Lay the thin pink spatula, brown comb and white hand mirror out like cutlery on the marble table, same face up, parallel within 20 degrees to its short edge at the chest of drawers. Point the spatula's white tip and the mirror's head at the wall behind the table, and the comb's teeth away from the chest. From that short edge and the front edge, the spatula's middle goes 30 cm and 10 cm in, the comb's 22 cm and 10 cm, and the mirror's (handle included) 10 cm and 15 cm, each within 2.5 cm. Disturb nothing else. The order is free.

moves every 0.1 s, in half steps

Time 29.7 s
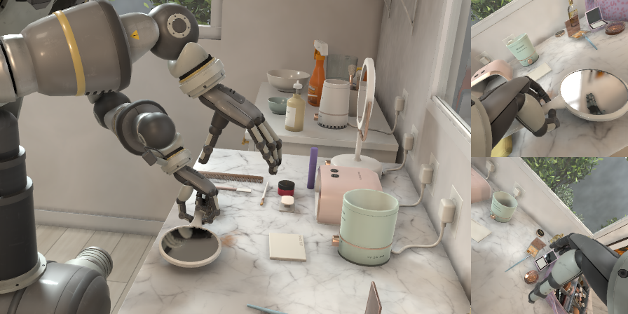C520 R504570439500600500599500488081t513490603i518589604m503590605r489590602l476588586e409538410 L488626501497597475401500512006t515474591i515450592m506462552r492465547l482465543e431595586

Lt503478486i506524481r499499500
Lt503476483i506525478r500499500
L500498502
L504488514
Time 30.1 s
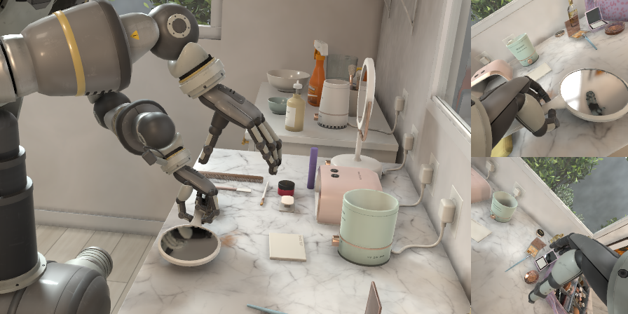C520 R504570439500600500599500488081t513490603i518589604m503590605r489590602l476588586e409538410 L488626501497597475401500512005t514474590i515450592m506462552r491464547l482465543e431595586

L507478532498496500500i506525479
L512470558498486500500
L515468580500476500500
L517476588500468500500e487500544
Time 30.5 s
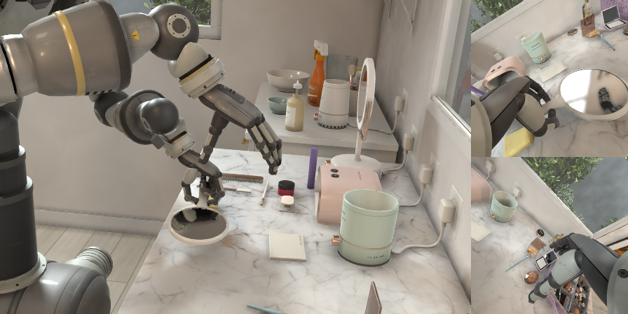C520 R504570439500600500599500488081t513490603i518589604m503590605r489590602l476588586e409538410 L490621510499597474400500504005t514474590i515450592m506462552r491464547l482465543e429595593

L515488588500464500500e483502543
L515496586500464500500e477504537
L513498586500464500500e475502533
L513498586500464500500e477500531
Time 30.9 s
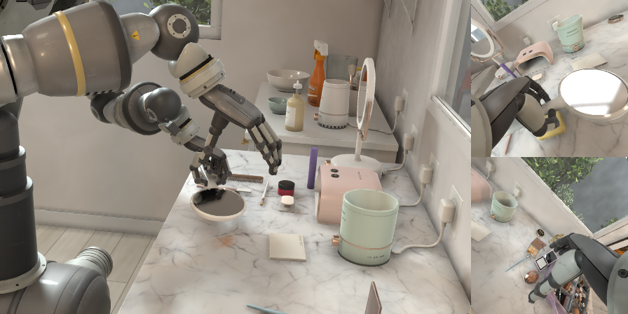C520 R504570439500600500599500488081t513490603i518589604m503590605r489590602l476588586e409538410 L493619530506597475403500478005t514474590i515450592m506462552r491464547l482465543e424595602

L513500588500464500500e479500531
L513500586500462500500e479500527
L513498586500462500500e483498525
L513498586500464500500
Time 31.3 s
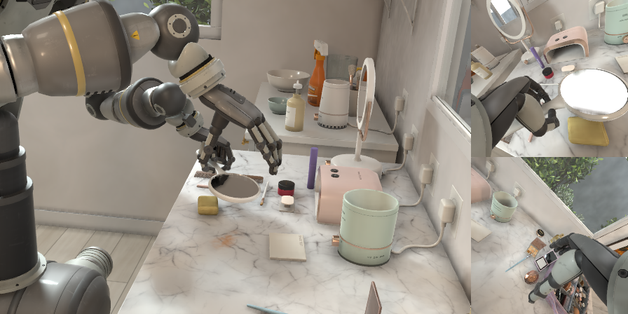C520 R504570439500600500599500488081t513490603i518589604m503590605r489590602l476588586e409538410 L497619552514597478415500448005t514474590i515450592m506462552r491464547l482465543e420595608

L513500586500464500500
L515500584500464500500
L515500586500464500500e493494518
L519498585500464500500e499494518
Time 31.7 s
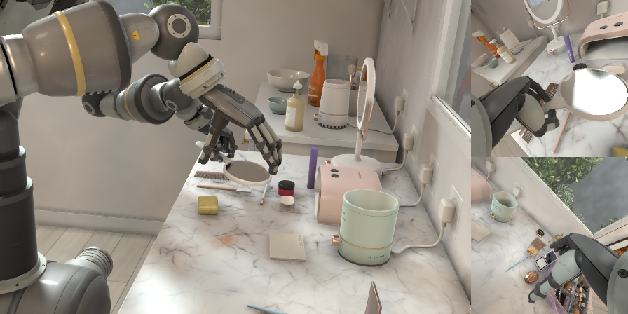C520 R504570439500600500599500488081t513490603i518589604m503590605r489590602l476588586e409538410 L500619571519597482433500426005t514474590i515450592m506462552r491464547l482465543e417595613

L523498583500464500500e504494512
L525500581500464500500e506496508
L527500581500464500500e510494506
L527500581502464500500e514494504
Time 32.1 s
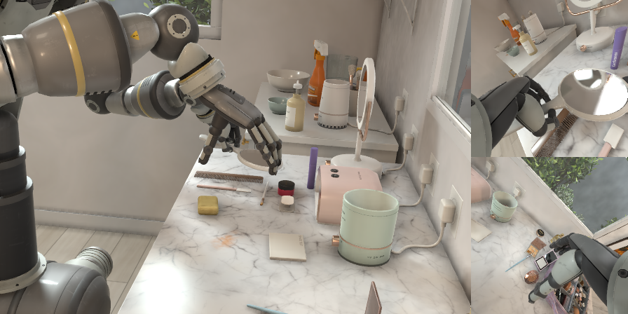C520 R504570439500600500599500488081t513490603i518589604m503590605r489590602l476588586e409538410 L505619587522597487452499412005t514474590i515450592m506462552r491464547l482465543e418593615

L527500583502464498500e518494503
L527502585500464500500e520492503
L529508583500466500500e522490503
L522532567500476498500e512494502
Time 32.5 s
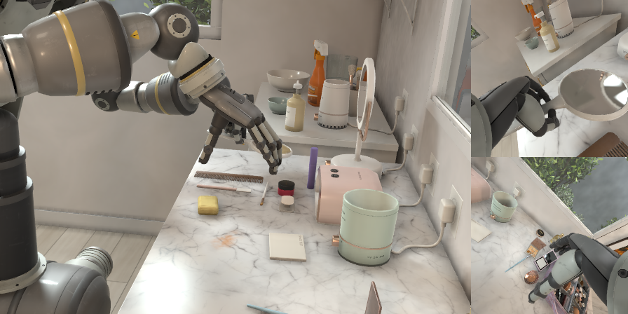C520 R504570439500600500599500488081t513490603i518589604m503590605r489590602l476588586e409538410 L512620609525597495482499402005t514474590i515450592m506462552r491464547l482465543e423592616

L514556548500486500500e504500498
L507558522502494508500e510500492
L504548506503498516500e520498487
L502536500503500520500
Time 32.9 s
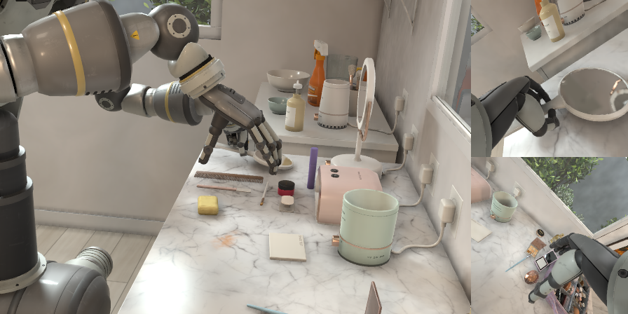C520 R504570439500600500599500488081t513490603i518589604m503590605r489590602l476588586e409538410 L514630615521598497488500401005t514474590i515450592m506462552r491464547l482465543e425591614

L500526498503500520500
L500516498503500520500
L500510498503500520500
L500504500502500512500
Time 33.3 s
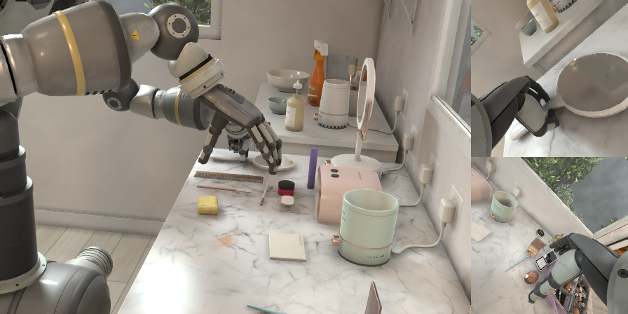C520 R504570439500600500599500488081t513490603i518589604m503590605r489590602l476588586e409538410 L513636615504600500489500401005t515473590i515450592m506462552r492464547l482465543e431590611

L500502500
Lt502481488i505523483
L500500500t502485491i504519487m500499499r500499499l500500499
Lt501490495i503514492
L500502502t500496498i501505498m500500499r500500499
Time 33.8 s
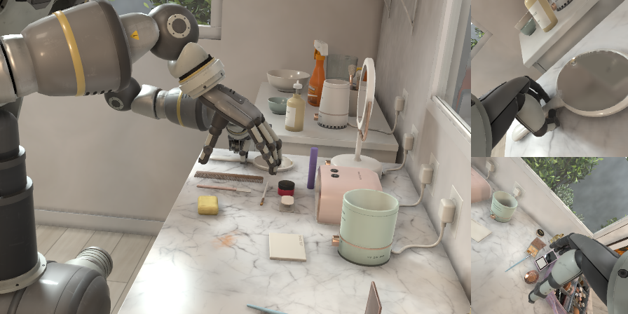C520 R504570439500600500599500488081t513490603i518589604m503590605r489590602l476588586e409538410 L513636615502600500488500401006t515474591i515450592m506461552r492463546l481465542e432590611

Lt500500499i501500500m500501501r500501501l500500501
L500504500t500500499i500499500
Lt500500499
Lt500500499
Lt500503499i500498500
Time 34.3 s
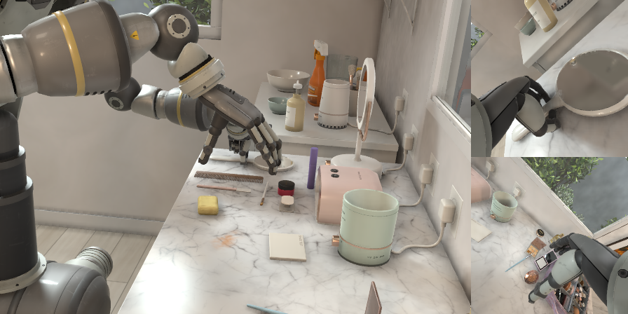C520 R504570439500600500599500488081t513490603i518589604m503590605r489590602l476588586e409538410 L513636615502600500489500401008t515476590i515449592m506462552r492464547l481465543e432590611

Lt499506500i499492500m500501503r500500501l500500501
L500500500t499510500i498487500m500501506r500503503l501502504
L500492500t499510501i498483500m500502506r500502505l501501503
L500482502t498510500i497482498m500500505r500501503l501502504
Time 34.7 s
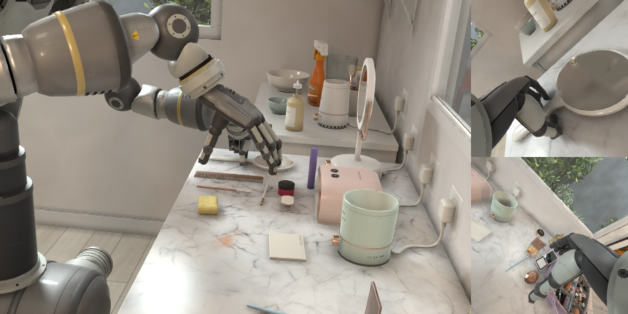C520 R504570439500600500599500488081t513490603i518589604m503590605r489590602l476588586e409538410 L513636615502600500488500401020t514484590i514440591m506464557r492466549l482466545e432590611

L500464502t499509503i499489501m500500504r500500502l500500502
L496446500t499507504i499495504r500500502
L486430500498500492500t500504503i500500505m500500502l500500501
L470422503497500484500r500500502l500500501e467502535
